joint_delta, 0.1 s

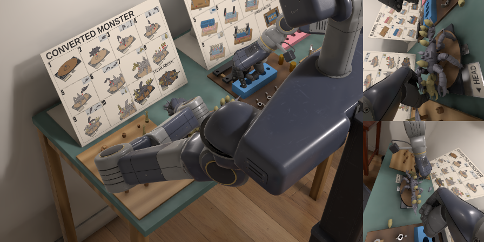R joints 76 74 -104 102 95 -49 -41, 428 -226 116, 0 0 -100, 50 86 0, 0, tips 21 44 80, 17 47 124, 7 44 75, -10 40 67, -22 38 60. L joints 23 56 -106 89 13 -54 33, 492 -10 29, 34 26 -91, -61 80 0, 3, tips 15 -34 124, 16 -59 125, 7 -43 71, -10 -40 63, -22 -39 57. Torso joints 648. Base. Camera -402 787 1345, 50 -46 -73, -66 -75 1

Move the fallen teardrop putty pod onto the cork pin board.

Rt500500500i500500500m500500500r500500500l500500500 L505544518545564470482497t501498500i500503499m500500500r500500500l500500500 B500500500
